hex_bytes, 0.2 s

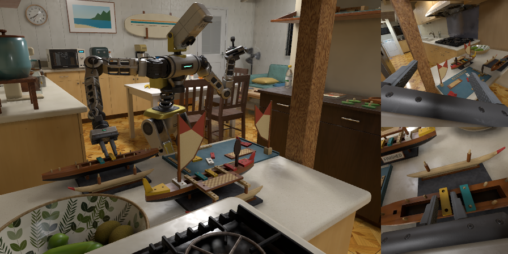R -334 441 1064, 44 62 -65, -83 0 -55, 27. L 282 65 1700, 0 7 -100, -92 38 3, 110. Base. Camera 1276, 0 29 96, 100 0 0

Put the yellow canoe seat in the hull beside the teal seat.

86E8027AC7FE814800C1A800800800800800800000800800800
